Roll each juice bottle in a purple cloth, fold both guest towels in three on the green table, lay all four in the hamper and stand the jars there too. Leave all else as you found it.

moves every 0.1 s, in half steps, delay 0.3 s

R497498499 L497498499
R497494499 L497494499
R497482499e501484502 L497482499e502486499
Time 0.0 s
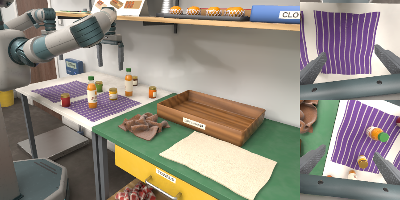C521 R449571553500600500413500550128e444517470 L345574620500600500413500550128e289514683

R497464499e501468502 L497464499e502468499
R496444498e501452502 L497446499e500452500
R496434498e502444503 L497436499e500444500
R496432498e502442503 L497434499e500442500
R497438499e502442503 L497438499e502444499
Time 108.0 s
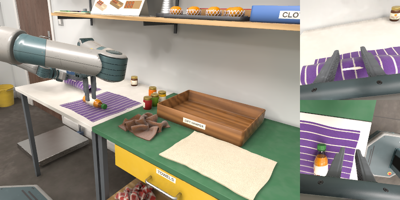C521 R428605523500600500436500423028e469544449 L373616656561534571576500435056e253565622

L525506529
L525506529
L524506528
L524506528e529496504
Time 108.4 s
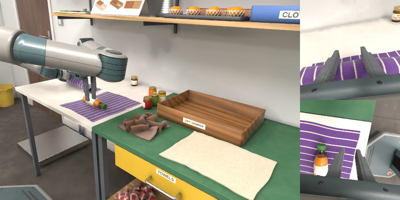C521 R428605523500600500436500423028e469544449 L377618661561534571576500435056e257565622

L524506528
L524506528
L517504518
L508502509
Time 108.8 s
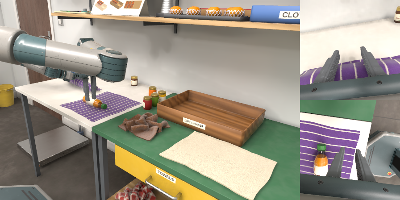C521 R428605523500600500436500423028e469544449 L381619666561534571576500435056e261565623

L502500503500500500500
hold
hold
hold
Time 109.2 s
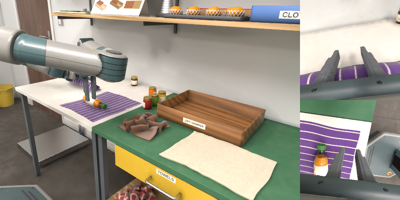C521 R428605523500600500436500423028e469544449 L385619670561534571576500435056e264565623

L506502508
L514504517
L521506524
L524506528
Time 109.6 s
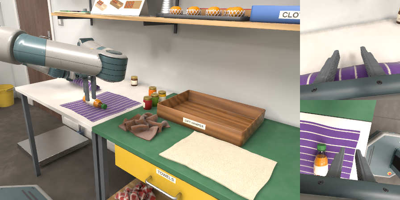C521 R428605523500600500436500423028e469544449 L385620670561535571576500435056e265565623

L524506528
L524506528
L525506529
L525506529
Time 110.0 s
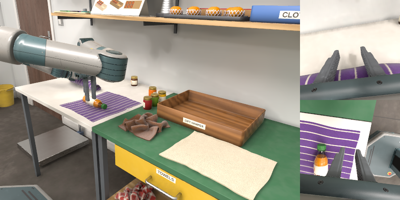C521 R428605523500600500436500423028e469544449 L388620674561535571576500435056e268565623

L525506529
L525506529
L526506528
L524506528
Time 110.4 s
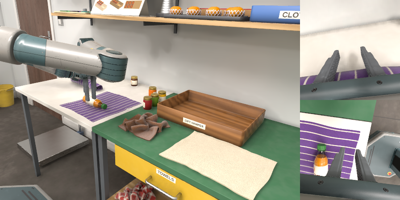C521 R428605523500600500436500423028e469544449 L393622679561535571576500435056e272565623

L515502519
L508500509
hold
hold
